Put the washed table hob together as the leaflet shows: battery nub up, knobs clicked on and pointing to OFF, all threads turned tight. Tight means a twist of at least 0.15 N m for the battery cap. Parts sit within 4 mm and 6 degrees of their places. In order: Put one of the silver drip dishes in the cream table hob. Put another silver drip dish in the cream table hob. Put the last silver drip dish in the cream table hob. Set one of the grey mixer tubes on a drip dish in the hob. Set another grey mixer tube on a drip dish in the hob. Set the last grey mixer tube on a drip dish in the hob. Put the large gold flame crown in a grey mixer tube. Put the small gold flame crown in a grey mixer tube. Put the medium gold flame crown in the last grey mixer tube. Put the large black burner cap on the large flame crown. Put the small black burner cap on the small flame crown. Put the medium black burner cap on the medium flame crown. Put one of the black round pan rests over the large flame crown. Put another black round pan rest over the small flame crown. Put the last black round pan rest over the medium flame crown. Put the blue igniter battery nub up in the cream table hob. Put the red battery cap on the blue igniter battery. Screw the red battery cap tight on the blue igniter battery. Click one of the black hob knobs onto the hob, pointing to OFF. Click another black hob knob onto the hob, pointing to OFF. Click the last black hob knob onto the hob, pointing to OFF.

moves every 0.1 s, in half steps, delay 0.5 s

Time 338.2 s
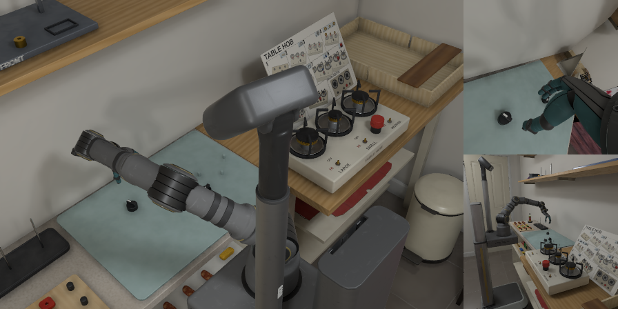C541 R418746511501600500552499586058t512504605i518574605m504575606e465686436

R494602505500490500500t500504500
R496616505t500501500i500499500m500499499
R499618503498496501500t500509500i500495500m500497499
R501608502t500501500i500499500m500499500
R503586501t500507500i500495500m500496500
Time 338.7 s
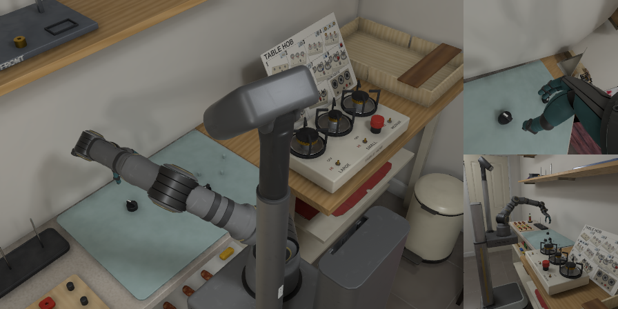C541 R418749511500600500550499587056t513505605i518573605m504574606e464687435

R503562501501500502500t500498500i500502500m499500500
R501534502m500501500
hold
hold
hold
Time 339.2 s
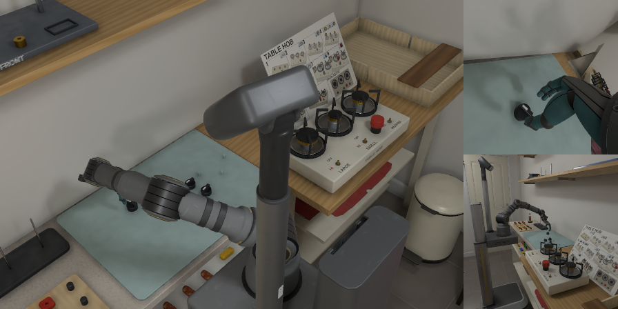C541 R417773512501600500546500589045t513511605i518568605m504569605e459697437

hold
hold
hold
R500498500
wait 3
Rt500503500i500497500m500497500
Rt500505500i500495500m500495500
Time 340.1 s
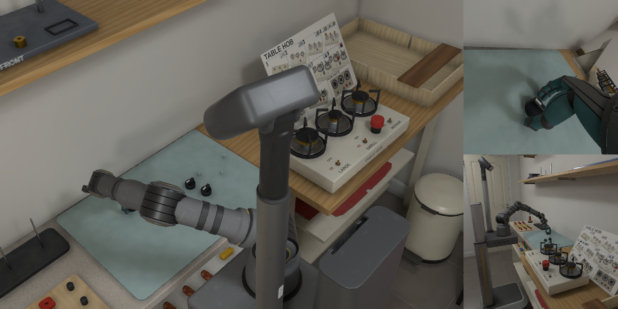C541 R417779512500600500547500589047t512509605i518570605m504570605e458699437

Ri500495500
Rt500504500i500495500m500495500
Rt500504500i500495500m500495500
Rt500504500i500495500m500495500
Rt500504500i500495500m500495500
Rt500505500i500494500m500495500
Rt500500499i500499500m500495500
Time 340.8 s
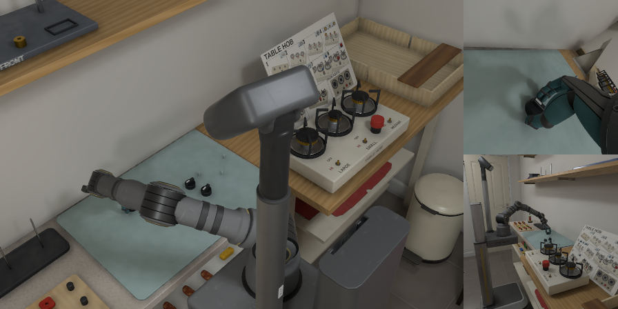C541 R417779512500600500546500589039t513514605i518565605m504565605e458699437

Rm500497500
Rt500506499i500496499m500500499
Rt501512498i500493498m500499499
R503496501
R503478501t501509499
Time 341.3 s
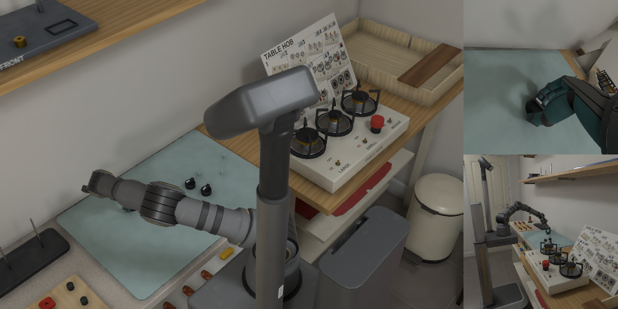C541 R417779512500600500546500589029t513517605i518559606m504558605e458699437

R501456502
R501422502
R501396502t501510498m500497499
R503378501i499493499
R511374503500502500500
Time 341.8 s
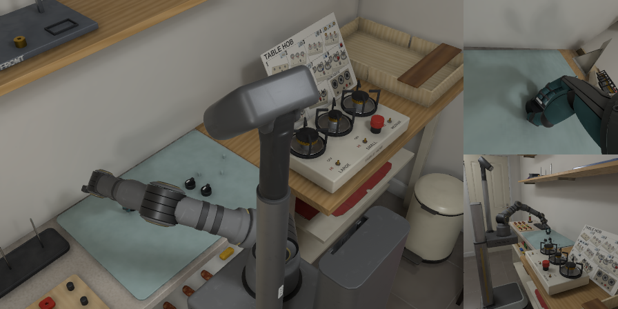C541 R417779512500600500547500589027t513518604i518558605m504558605e458699437

R539390514499506498500t501511498i499492498
R570414527499510498500i500491498
R598448538499512498500
R614476543500512500500
R621492544500512500500
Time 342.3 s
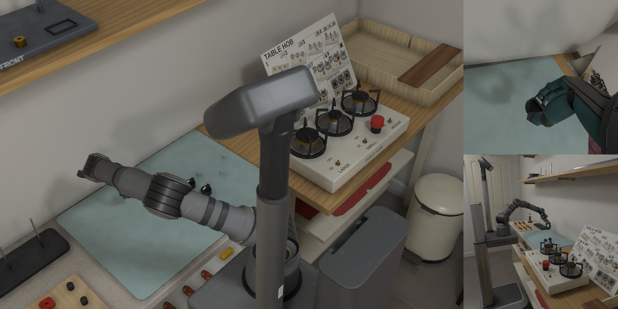C541 R417762512500600500546500589026t513519604i518558605m504557605e462691436

R624498545500512500500
R626500544500512500500
R626500545502512499500
R626500545501512497500
R625498546499512498500
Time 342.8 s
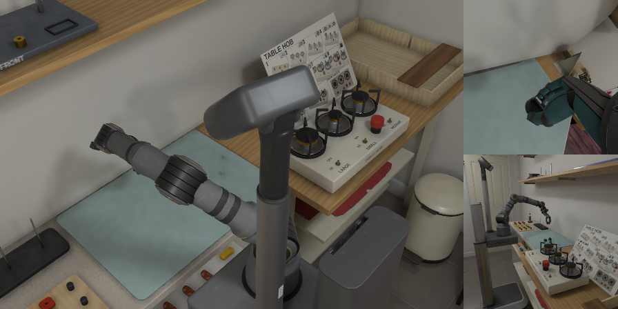C541 R435745518500600500553500585026t513519605i518558605m504557605e472677436

R624498545500514500500
R624498545500512500500
R621500544500512500500
R616500542500512500500
R597500536502510499500
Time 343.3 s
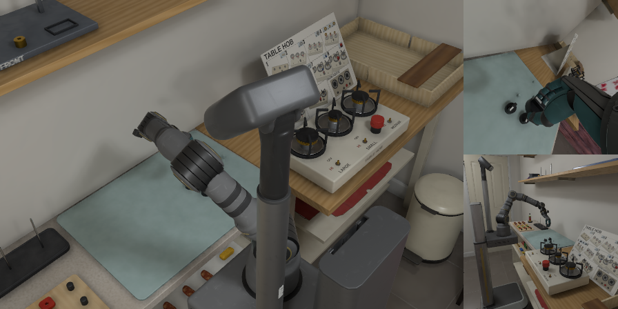C541 R460745527500600501560500580026t513519605i518558605m504557605e479671438

R576498526502508499500
R544498516
R520498508
hold
hold
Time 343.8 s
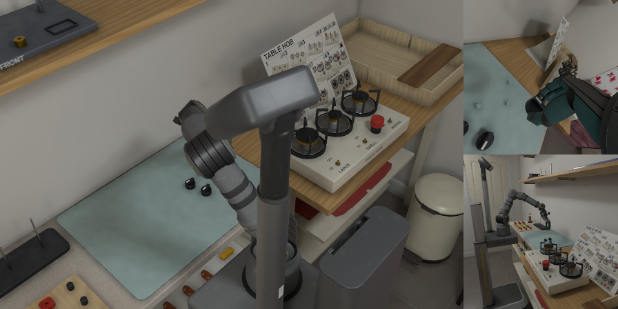C541 R487745537500600500567500574026t513519605i518558605m504557605e485668444

hold
hold
hold
R498502501
hold
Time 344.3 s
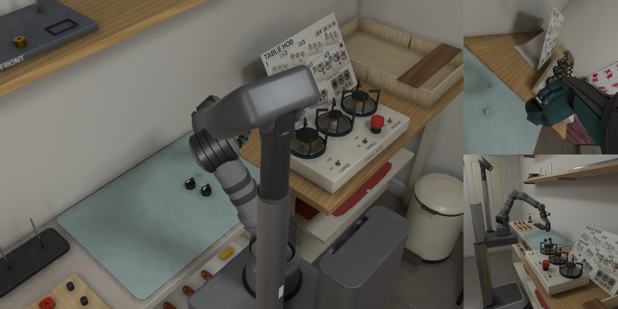C541 R498745540500600501570499572026t513519605i518558605m504557605e487668447

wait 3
B496496500
B488489500
B480481499
B472473499
B465466499
B459461499
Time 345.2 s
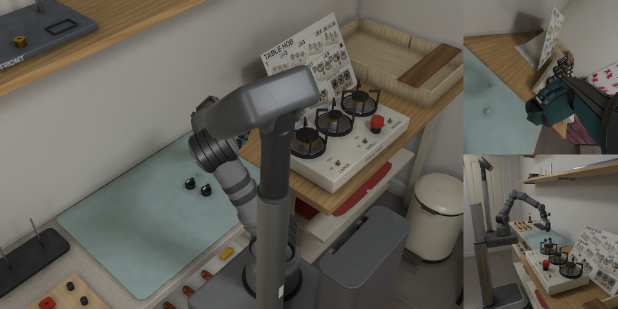C541 R497745540500600501570499572026t513519605i518558605m504557605e487668447

B455457499
B453455499
B452454499
B452454499
B454456499
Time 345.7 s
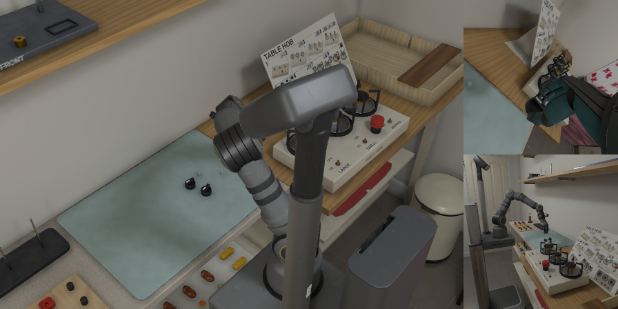C541 R513745540500600501570499572026t513519605i518558605m504557605e503668447

B458459499
B463464500
B469471500
B477478499
B485485499
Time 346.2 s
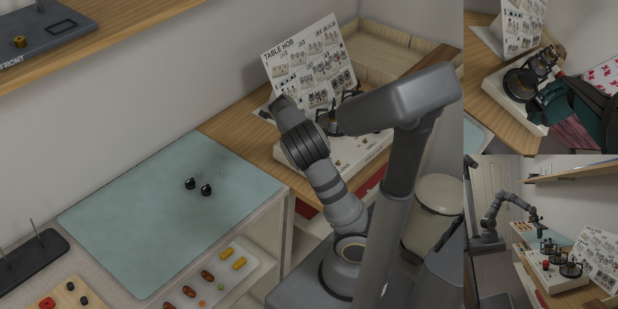C541 R552745541500600501570500571026t513519605i518558605m504557605e544668447

B493493500
hold
hold
hold
hold
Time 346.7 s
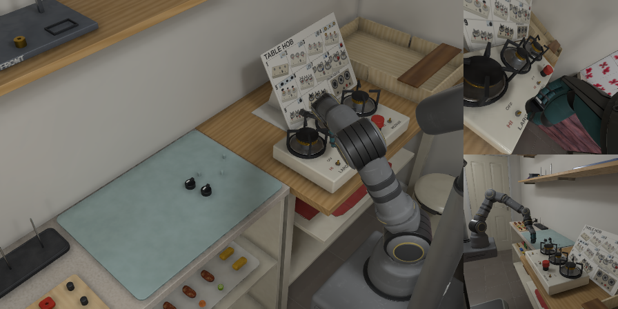C541 R576745540500600501570500571026t513519605i518558605m504557605e565668448

R496524500500494500500
R488546499501488502500
R486564498503486501500
R488564499503486501500
R496554500
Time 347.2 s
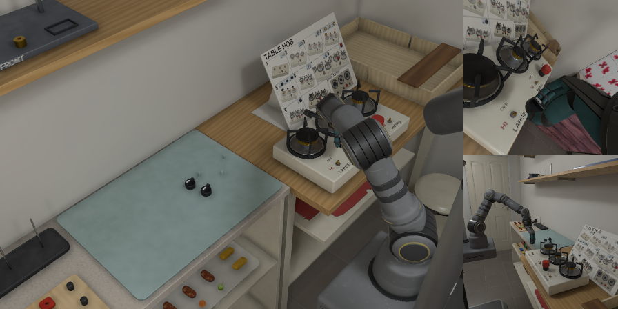C541 R577745541500600501570499571026t513519605i518558605m504557605e565668448

R499540503
R505526502
R508518503
R511514503
R509512504
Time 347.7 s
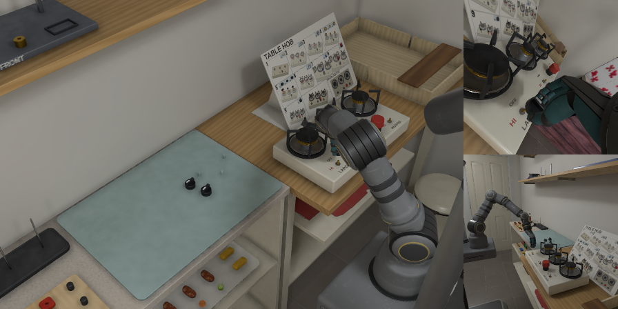C541 R574756540500600502564499577026t513519605i518558605m504557605e561671450

R509510504
R506508504
R504508503
hold
hold
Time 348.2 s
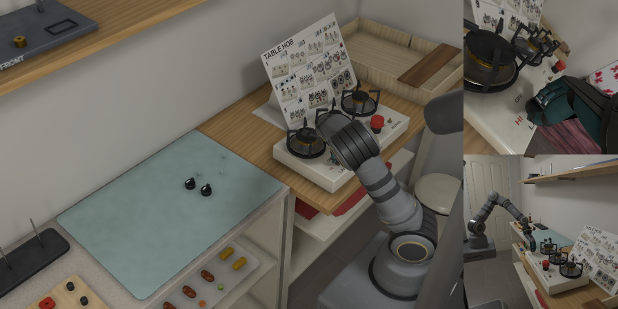C541 R576761541500600502563499577026t513519605i518558605m504557605e560673452

R500500500
hold
hold
R500504500t501519495i499486496m500495499
R500506500t502528490i499480493m500492497
